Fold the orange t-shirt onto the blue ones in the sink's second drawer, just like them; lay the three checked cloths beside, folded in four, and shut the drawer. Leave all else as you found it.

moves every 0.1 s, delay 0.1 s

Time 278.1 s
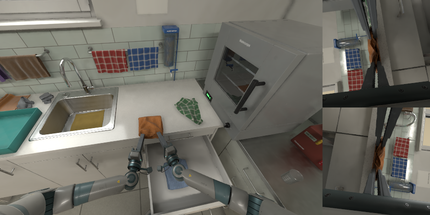C545 R491679364457505590499400505008e592653262 L467678360512505599501600495008e386646263 E503545

hold
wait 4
R501496500497500500500 L500495500498500500500
R501491500494500499500 L500490500494500499500
R501482500489500499500 L500483500490500498500
R500475500486500498500 L501477500486500498500
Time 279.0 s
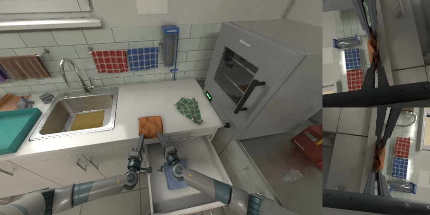C545 R492678364457507590499400507008e592653262 L467678360511507599501600493008e385645263 E503545

R500472499484500498500 L501473500484500497500
R500472499483499497500 L501471500483500497500
R499473499482499497500 L501471500483500497500
R500473499482499497500 L500471499483500497500
R499472500482499497500 L501471500483500497500e492482528
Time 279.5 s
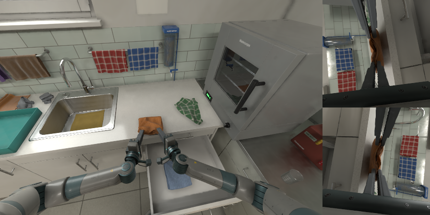C545 R492668365458526587496404527008e598646273 L467668360512527596505596472008e380640267 E503545

R499471501483499497500 L501471501484500498500
R499471502484499497500e502469544 L501471502484500498500
R499472502484500497500e500469543 L500471503485500498500
R500471503484500497500 L500470503485500498500
R499470503484500498500 L500470503485501498500
